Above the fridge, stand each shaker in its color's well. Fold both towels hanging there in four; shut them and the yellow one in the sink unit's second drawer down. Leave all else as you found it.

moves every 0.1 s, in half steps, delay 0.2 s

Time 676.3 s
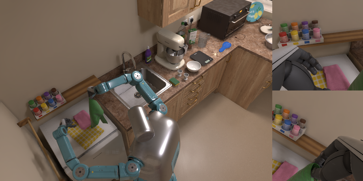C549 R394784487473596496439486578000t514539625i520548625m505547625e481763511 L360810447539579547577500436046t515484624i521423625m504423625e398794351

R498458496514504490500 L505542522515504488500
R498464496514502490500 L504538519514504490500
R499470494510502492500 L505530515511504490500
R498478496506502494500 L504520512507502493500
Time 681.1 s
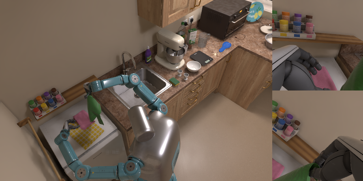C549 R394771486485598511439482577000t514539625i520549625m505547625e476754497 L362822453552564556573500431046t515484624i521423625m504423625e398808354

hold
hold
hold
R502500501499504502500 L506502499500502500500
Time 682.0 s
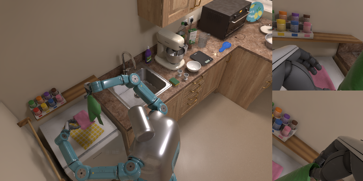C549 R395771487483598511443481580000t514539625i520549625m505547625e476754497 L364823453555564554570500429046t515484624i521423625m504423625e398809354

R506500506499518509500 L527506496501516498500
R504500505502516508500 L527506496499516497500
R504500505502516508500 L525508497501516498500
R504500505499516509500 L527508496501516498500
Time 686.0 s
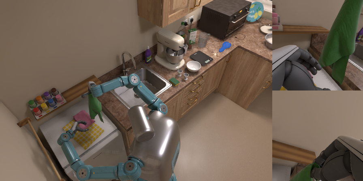C549 R397771491470593519479474594000t514539625i520549625m505547625e476754495 L381827450572562533542500409046t515484624i521423625m504423625e399814356

R501500498501488498500 L498498499
R502500497502480497500e516494515 L496498500
R500500496500472496500 L494498501501498498500
R500498496502470494500 L494498501
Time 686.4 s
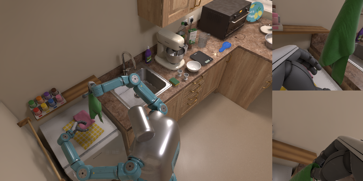C549 R397771490469593518473473593000t514539625i520549625m505547625e477754497 L380827450572562533542500409046t515484624i521423625m504423625e399814356

R500498496502470494500 L494498501
R500500496500468496500 L496498500501500498500
R503500495500468496500 L496498500
R502500497502470497500 L494498501501498498500
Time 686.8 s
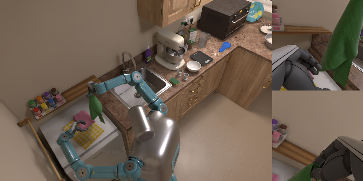C549 R397771489470595513453474584000t514539625i520548625m505547625e480754502 L379827450572561534543500410046t515484624i521423625m504423625e399814357

R500500496503470495500 L494496501
R500500496502468494500 L493498500
R500498496500468496500 L494496501499500497500
R500500496500470496500 L494496501
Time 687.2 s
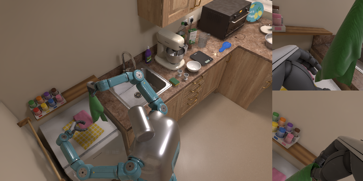C549 R397771488471595508434474570000t513540624i520548625m505547625e483756507 L378826450572560535544500410046t515484624i521423625m504423625e399814358

R500500496502470494500e511508516 L496498500501498498500
R499500494503468495500 L494498498
R500498496502470497500 L494498498501498498500
R500500496500470496500 L494498501
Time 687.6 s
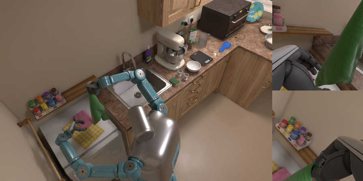C549 R398771487474596502418477553000t513540624i520548625m505547625e486759512 L377826450573558536544500410046t515484624i521423625m504423625e399813359

R500500496500470496500 L494498501501500498500
R500500493502468497500 L494498501501500498500
R500500493502468497500 L496498500
R502500494502470497500 L496498500501498498500
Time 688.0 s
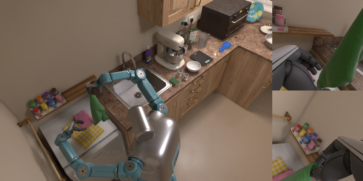C549 R398771485476597498408478533000t513540624i520548625m505547626e487761515 L376825450573557537545500411046t515484624i521423625m504423625e399813360

R501500491503470499500 L494498501
R501500491503468499500 L494498501
R501500491503468499500e500506504 L494498501501500498500
R501500491503470499500 L494498501
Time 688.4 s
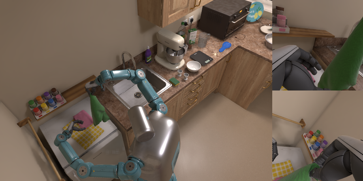C549 R398771484479598495403479510000t513540624i520548625m505548626e486765517 L375824450573556538546500411046t515484624i521423625m504423625e399813360

R501500491503470499500 L494498498501498498500
R499502490503468499500 L494496498
R499500490503468499500 L493498500
R501500491503468499500 L494498501501498498500
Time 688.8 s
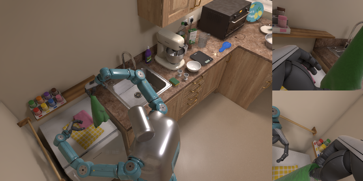C549 R398771482481598492403480487000t513540624i520548625m505548626e486767518 L373824450574555538546500411046t515484624i521423625m504423625e399813361

R501500491503470499500 L496498500
R499500490503470499500 L496498500
R499500490503468499500 L494496501501500498500
R501500491503468499500 L494498501
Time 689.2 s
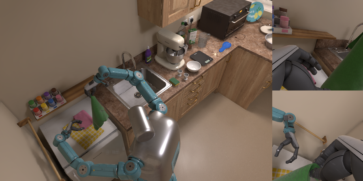C549 R398771480483598490408481465000t513540624i520548625m505548626e482769517 L372823450574554540547500412046t515484624i521423625m504423625e399812362

R500500493503470499500 L494498501501498498500
R501500491503472499500 L496496500
R500500493503476499500 L496498500
R499500494501482498500 L497498501
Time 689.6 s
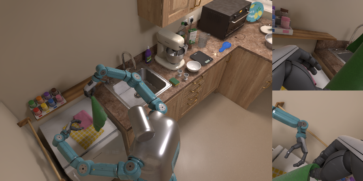C549 R398771478486598489419482444000t513540624i520548625m505548626e478771515 L371823451574553540548500412046t515484624i521423625m504423625e399812363

R499500497500488500500i499487494
hold
L498500499
hold
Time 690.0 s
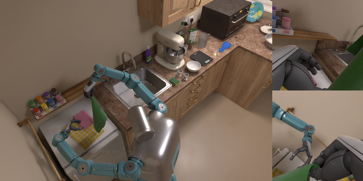C549 R398771477487598488426482435000t513540624i521548625m505548626e475771512 L371822451574553541548500412046t515484624i521423625m504423625e399812364

L500500500501500498500
hold
hold
hold
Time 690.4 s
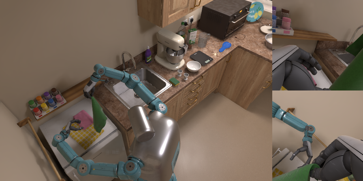C549 R398771477487598488426482435000t513540624i521547625m505548626e475771512 L371822451575553541548500412046t515484624i521423625m504423625e399812364

hold
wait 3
R504500498 L504498505t500494500i500505500m500505500
R505500496 L510496511503502499500
R507502493 L514492519506502499500t500495500i500505500m500505500e500498504
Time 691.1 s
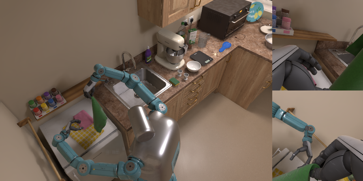C549 R398771477487598488426482435000t513540624i521547625m505548626e475771512 L371822451575553541548500412046t515484624i521423625m504423625e399812364

R509504489 L518488524507502497500t500499500i500501500m500501500
R510504488 L521488526507502497500t500494499i500504499m500502499
R511502490 L523490527508504495500t500499500i500502500m500502500
R511502490 L523488527509504497500t500496500i500503500m500502500
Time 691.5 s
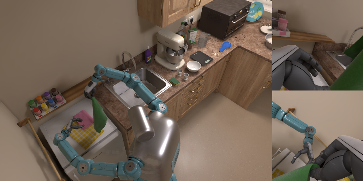C549 R400771475487598488426482435000t513540624i521547625m505548626e476772513 L373821454576551541547502412035t515478624i521428625m504429625e399812365

R509502489e510496507 L520488527508502498500t501490498i500506499m500504499
R510502488 L521488526508502498500t500498500i500501500m500501500
R512502489 L521488526508504495500t499503500i500498500m500499500
R511502490 L520488527508502495500t499506501i500497501
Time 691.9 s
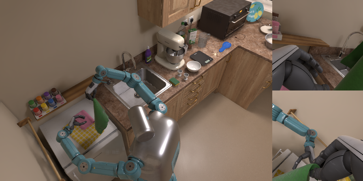C549 R402772473487598488426482435000t513540624i521547625m505548626e478772515 L378818460578546543545507411026t516473624i521433625m504431625e400813367

R510504492 L520488527508502498500
R510504488 L523488527508504498500
R510502488 L521488526508504498500
R509502489 L521488526508502495500
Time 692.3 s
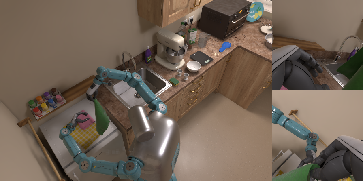C549 R404773471487598488426482435000t513540624i521547625m505548626e479772516 L383815466580542543543511410030t515475624i521431625m504431625e400815370

R511502490 L521488526508502495500
R511502490 L518490524507502497500
R508502491 L518492521506502499500
R504502493 L512494515506502499500
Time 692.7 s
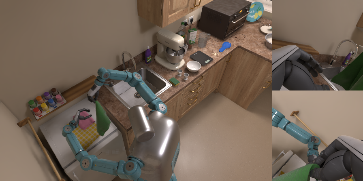C549 R407773468487598488426483435000t513540624i521547625m505548626e480772517 L388812471582537544541515410030t515476624i521431626m504430625e401816374

R502500497 L508496510
R501500498
hold
hold
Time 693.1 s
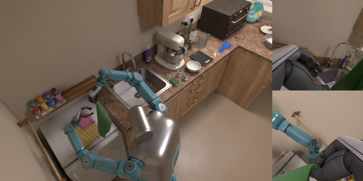C549 R408773467487598488426482435000t513540624i521547625m505548626e480773518 L391811475583535544540518410030t515476624i521431626m504430625e402817376

hold
hold
hold
hold
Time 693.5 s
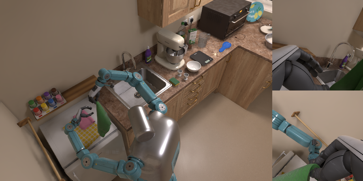C549 R408773467487598488426482435000t513540624i521547625m505548626e480773518 L391811475583535544540518410030t515476624i521431626m504430625e402817376

hold
hold
hold
hold
